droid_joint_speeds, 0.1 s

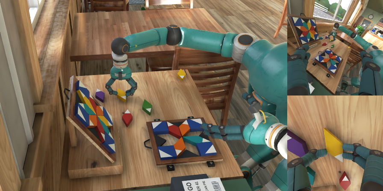R joints 105 70 -61 72 -90 96 46, 625 -334 19, 0 1 -100, -95 32 1, 34, tips 0 -27 129, 12 24 130, -12 24 130. L joints 67 60 27 99 121 -91 84, 490 251 298, 20 -96 -21, -90 -26 35, 126, tips 0 75 145, 12 -74 147, -12 -74 147. Torso joints 318. Base. Camera 925 829 801, -27 -79 -55, -95 32 1

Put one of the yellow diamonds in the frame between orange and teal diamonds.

[0.11, 0.01, 0.04, 0.25, 0.06, 0.16, -0.16, 0.85, 0.000, 0.000, 0.000, 0.000, -0.015, -0.005, 0.000, 0.000, 0.000, 0.00, 0.00, 0.00, -0.01, 0.00, 0.00, 0.00, 0.00, 0.000, 0.000, 0.000, 0.000, 0.000, 0.000, 0.000, 0.000, 0.000, 0.000, 0.000, 0.000, 0.00]
